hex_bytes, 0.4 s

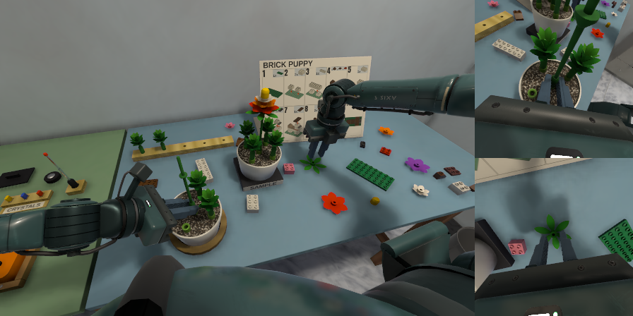R 257 450 472, 0 100 0, 98 0 17, 24. L -108 399 242, 62 61 50, 63 0 -78, 12. Base. Head -19 45. Camera 498, 0 71 71, 100 0 0

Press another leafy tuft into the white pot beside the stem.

8038047FF800800800C758217FE7DC8058087FCC48800800800800800
